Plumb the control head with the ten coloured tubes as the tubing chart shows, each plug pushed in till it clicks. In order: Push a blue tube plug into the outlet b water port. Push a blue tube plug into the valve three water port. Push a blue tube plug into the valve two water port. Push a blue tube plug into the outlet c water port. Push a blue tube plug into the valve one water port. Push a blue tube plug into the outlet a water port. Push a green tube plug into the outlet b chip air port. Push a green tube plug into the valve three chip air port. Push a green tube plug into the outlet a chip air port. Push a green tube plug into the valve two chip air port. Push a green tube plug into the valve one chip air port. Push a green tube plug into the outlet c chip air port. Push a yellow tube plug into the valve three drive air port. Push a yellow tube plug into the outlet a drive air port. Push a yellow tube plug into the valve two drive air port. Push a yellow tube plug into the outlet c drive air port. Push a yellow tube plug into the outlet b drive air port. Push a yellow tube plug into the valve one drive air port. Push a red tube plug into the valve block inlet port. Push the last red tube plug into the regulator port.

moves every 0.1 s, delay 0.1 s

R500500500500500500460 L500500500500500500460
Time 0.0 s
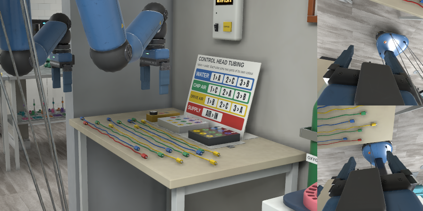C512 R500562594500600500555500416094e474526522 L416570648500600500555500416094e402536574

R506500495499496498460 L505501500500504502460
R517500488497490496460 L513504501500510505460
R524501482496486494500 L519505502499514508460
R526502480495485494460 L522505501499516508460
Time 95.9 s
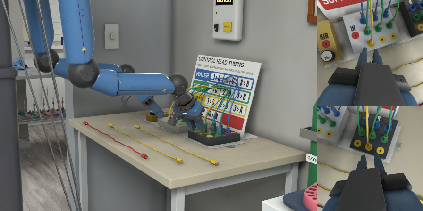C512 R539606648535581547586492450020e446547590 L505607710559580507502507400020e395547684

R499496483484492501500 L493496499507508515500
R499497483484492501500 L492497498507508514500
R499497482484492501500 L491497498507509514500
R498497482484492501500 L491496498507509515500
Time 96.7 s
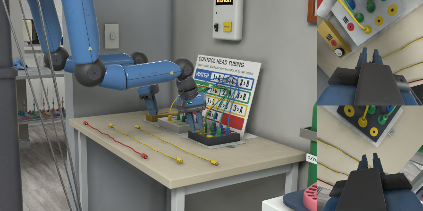C512 R538604632525596510596477481020e451546593 L498604709522596517469523408020e406545685

R501499483484492501500 L491499497507508515500
R500500482485492501500 L491498498507508514500
R500501482485492501500 L490499497507509514500
R502501482484492501500 L490500496508509515500
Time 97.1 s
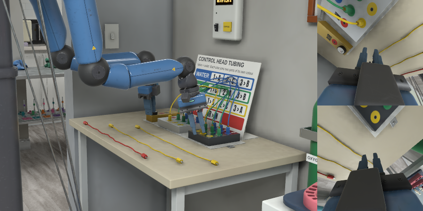C512 R539604625524597490597476499020e453546594 L494604707504597526452524416020e412544684

R502501482484492501500 L491501497508508515500
R502501483484492500500 L492501497507508514500
R501502483484492501500 L491502497507508514500
R502503483484492501500 L491502497508509514500
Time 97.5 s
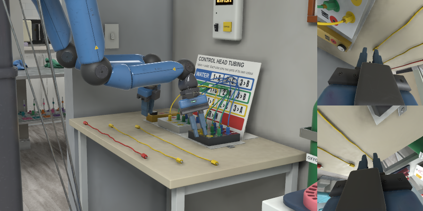C512 R540604617525592470596479517020e455546596 L490605706487592537437521426020e418542682

R502503483485492500500 L492503496508509514500
R502503483485491500500 L492504497507508515500
R502505483484491501500 L493505497507508515500
R502506483484492501500 L494506497507509514500
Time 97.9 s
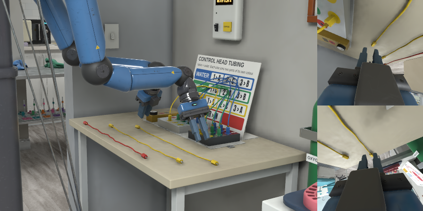C512 R541606609529583452593486534020e456545597 L486606705473582550423513437020e425539680

R502506484484492501500 L494507497508509514500
R502507485485492501500 L494507498508508514500
R502508486487493500500 L496507498506506511500
R502508487489494500500 L497507498504505508500
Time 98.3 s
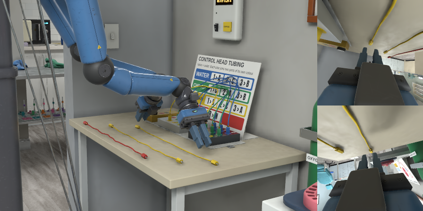C512 R542610602535571439589497546020e456545597 L484610704464569562415503448020e433535676

R501505492493496500500 L498504499502503505500
L499501500
L500500500
hold
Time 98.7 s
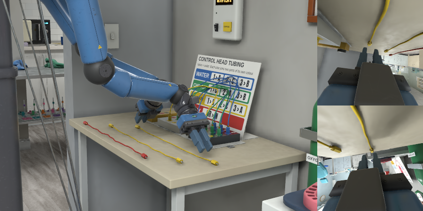C512 R542611600537567436587500550020e457545598 L483611703463567565413500450020e436533675

R500500499
R500500499
hold
hold
R508508491500499500500 L497508508
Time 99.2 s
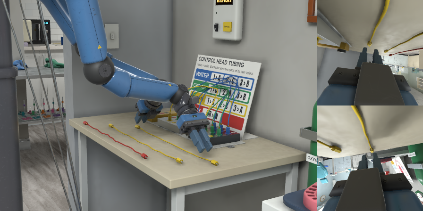C512 R542611600537567436587500550020e456545598 L483611703463567565413500450020e436533675

R515515482 L494516515
R514516482499499500500 L495516515
R510512487 L496512511
R505507493 L497507505
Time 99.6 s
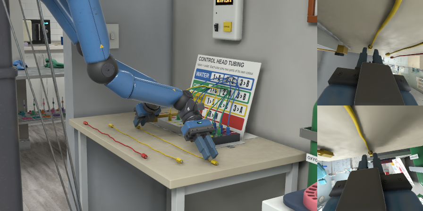C512 R547617594538566436586500551020e461544598 L481617709463567565413500450020e438531677

hold
hold
R499499500501500500480 L500499500500500500480
L500500500
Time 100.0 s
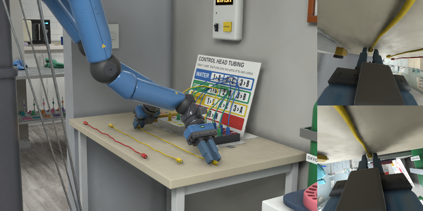C512 R548618593538567436586500551020e461544598 L481618710463567565413500450020e439531677

hold
hold
R500500500
hold
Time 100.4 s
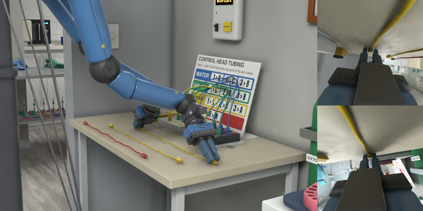C512 R548618593538567436586500551014e461544598 L481618710463567565413500450014e439531677

hold
hold
R501491501502500502500 L501491501497500498500
R501482502505500504500 L502482502494500497500
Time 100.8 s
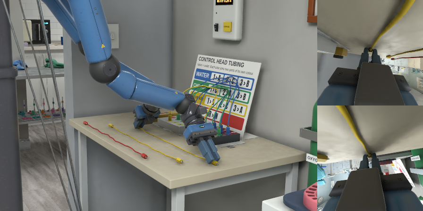C512 R548617593537568437586500551014e461544597 L481616710464568563413500450014e435533678

R500478503507501504500 L500479503493500496500
R501474506510502506500 L502474504490499494500
R503470509514502508500 L504470505487497492500
R504471511516503509500 L506470506485496491500
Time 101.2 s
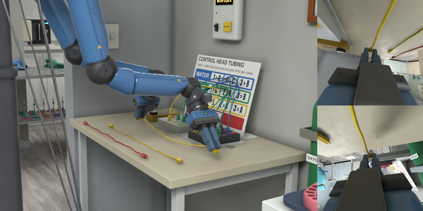C512 R549605595529581448587500549014e459545595 L483605711470581551414500448014e423540682

R504474512516504509500 L507473506485496491500
R505477513516505508500 L508476506485495491500
R504479513516506508500 L508479507486494491500
R504480514515508508500 L508481507486493490500
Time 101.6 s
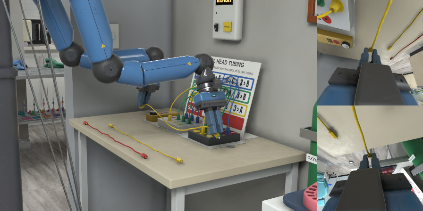C512 R551595601515594469590500543014e465543596 L486594714479593529419500442014e419541686

R504481515515509507500 L508482506487492490500
R503483515515510506500 L508483505488491490500
R502484515514511505500 L509484504489489490500
R502486516513513503500 L509486503491487491500
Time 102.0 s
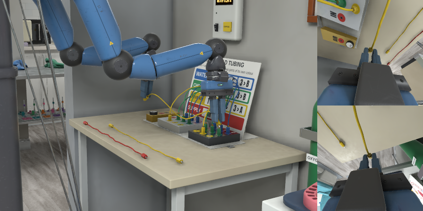C512 R552587608503599489596500528014e473541596 L490587716492599509428500431014e418541690

R502487517511515502500 L509488502492486492500
R501489516509516502500 L509489500494484493500
R500490515508517501500 L509490499495483494500
R499492515507518500500 L510492498497483494500
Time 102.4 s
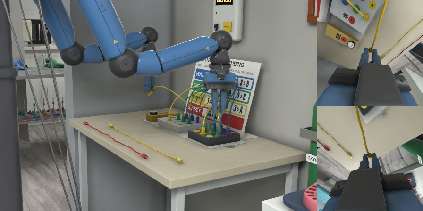C512 R553582615500600503600500504014e476540596 L494582717502600498446500416014e419541692

R499493516506518500500 L510493497498482495500
R498494517505517499500 L510495495498482495500
R498495517504517499500 L510496495498483495500
R497497518505518499500 L511496493498483495500
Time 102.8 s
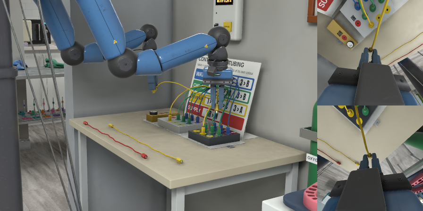C512 R552579622503599511597500477014e475540597 L499580715511599497471500404014e419541692

R496497519506518498500 L512497491498483494500
R495499520508516497500 L514498488499484491500
R495499522511514495500 L515499486499486489500
R494501523513512493500 L515501485499488486500
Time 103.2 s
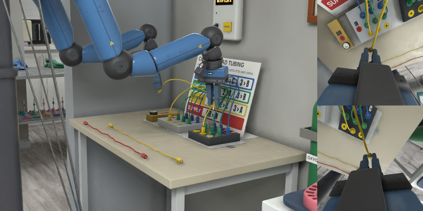C512 R550579632511597521588500453014e469542597 L505579710524597499496500400014e416542690

R494504524514509492500 L516504485500491484500
R495508523515506491500 L516508486501494482500
R496513522515504490500 L516513486501496481500
R498523520515503490500 L516523489501497481500
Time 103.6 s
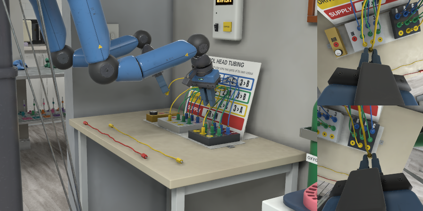C512 R548582642527588540583500444014e458545594 L512583704548588503507500400014e407545686

R501533517515502490500 L516533492501499482500
R503540513512501491500 L513540496501500486500
R504542508508500494500 L509542499501500491500
R503535503504500496500 L504535500501500495500
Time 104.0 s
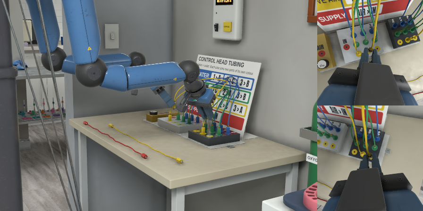C512 R549599648537576554582501442014e452546591 L518599701565576505508500400014e402546684

R502526501 L502526501
R500515500 L500515501500500499500
hold
hold
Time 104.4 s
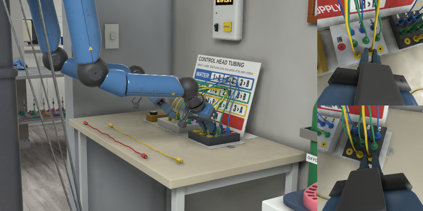C512 R549606648539574555582500442014e452546592 L519606702567574506508500400014e403546684

hold
R500501500
hold
hold
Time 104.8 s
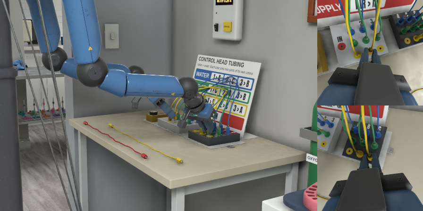C512 R549606648539575554582500442014e452546592 L518606702566575506508500400014e403546684

L500500500
hold
R500501499 L500502500
R500503499 L500504500
R500505500501500500500 L500505500
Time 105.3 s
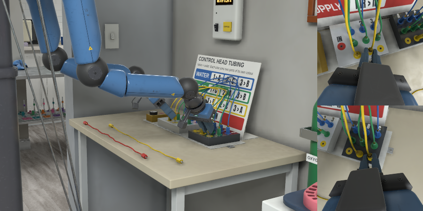C512 R549607648539575554582500442014e453546592 L518607702567574506508500400014e403546684

R500506500 L500506500
R500507500 L500507500
R500509500 L500509500
R500512500499500501500 L500512500
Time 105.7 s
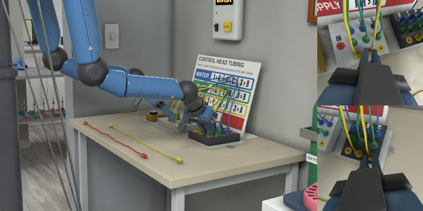C512 R549608648539573556582500442014e453546592 L518608702568573506508500400014e403545684

R500514500 L500514500
R500515500 L500515500
R500513500 L500515500
hold
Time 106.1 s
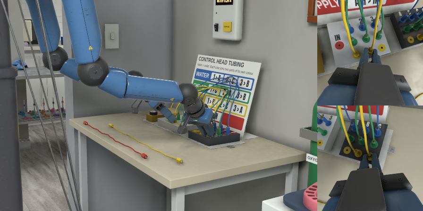C512 R550610648540573556582500442014e454546592 L519610702569572506508500400014e404545685

hold
R500509500 L500508500
R500505500 L500505500
R500502500 L500501500
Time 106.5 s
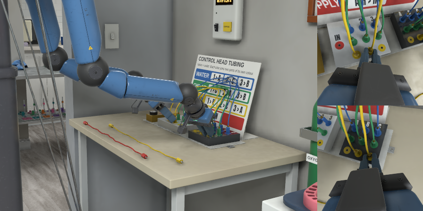C512 R550610648539573556582500442014e453546592 L519610702568573506508500400014e404545685

R500499500 L500499500
R500498500 L500498500
hold
hold
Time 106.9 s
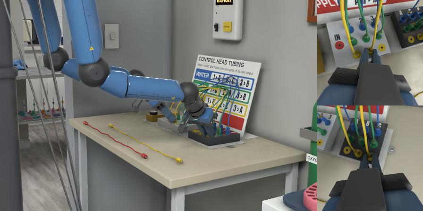C512 R550610648538575555582500442014e453546592 L519610702566575505508500400014e404546685

R500500500 L500500500
R500501500500500500512 L500502500500500500512
R500502500
hold
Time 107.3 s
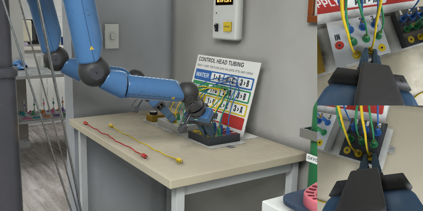C512 R549610648538575555582500442023e454546592 L519610702566575506508500400014e404545685

hold
hold
hold
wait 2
R495498492 L491498499
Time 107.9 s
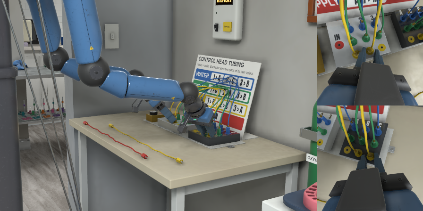C512 R549610648538574555582500442025e454546592 L518610702566575505508500400025e404545685

R490495484499500500495 L481495499501500501495
R487492483495497500500 L478492499503503505500
R488491485490494500500 L479491499505506509500
R490493486487493500500 L481493500506507512500
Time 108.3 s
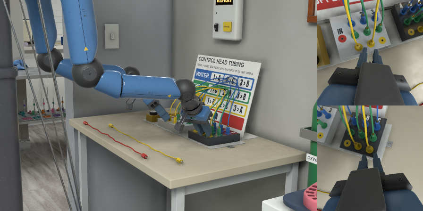C512 R545607641536579550584496446020e448547590 L510607701561579506504505400020e397546683

R491496487485492501500 L482495500507508514500
R491497487484491501500 L483496501507509514500
R491497487484491501500 L482497501507509514500
R490497486484492501500 L482497501508508514500
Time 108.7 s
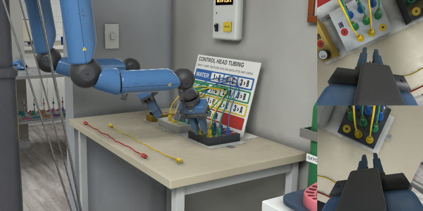C512 R540605635529589535591486460020e447547590 L502605701544589508489514402020e397546683

R490497486484492501500 L481497501508508514500
R489498486484492501500 L481497501507508514500
R490498487484492501500 L482498501507508514500
R490499487484491501500 L482499502507508514500
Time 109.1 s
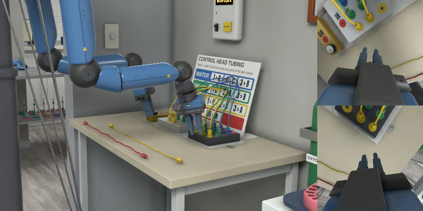C512 R536604629525596515595479476020e447547590 L493604702526596514473521406020e399546683

R491499486484491501500 L482499502507509515500
R490500486484492501500 L482500502508509515500
R490500486484492501500 L481500502508508514500
R489500486484491501500 L480500502507508514500
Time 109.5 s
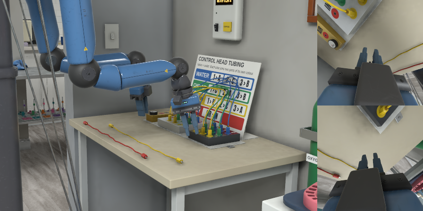C512 R532604623523597495597476494020e446547590 L485604703507597523456524414020e401546683

R489500487485491501500 L481500502507508514500
R490501487485492500500 L482501502507508514500
R491501486484492500500 L482502502507508514500
R490502486484492501500 L481502502507508514500
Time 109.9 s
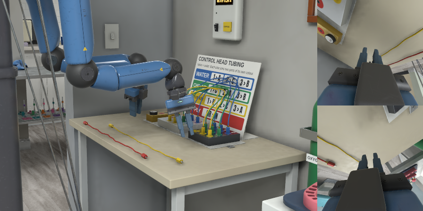C512 R527604617525594475597478513020e444547590 L477605704490594534441522423020e403546682

R489503486484492501500 L481502501507509514500
R490503486484491501500 L481503502508509514500
R490503487484491501500 L481504502508508514500
R490504487484492501500 L481504502507508514500
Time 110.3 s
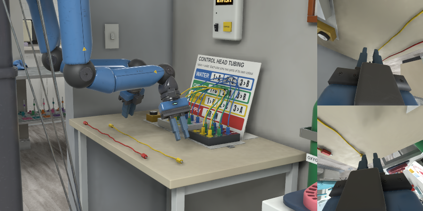C512 R523606611528586456594484530020e442547589 L468606705476585546427516434020e403546681

R490506487484492501500 L482505502507508514500
R491507487484492501500 L483506502507508514500
R491507488485492501500 L483507502507508514500
R492508489487492500500 L484508502507507512500
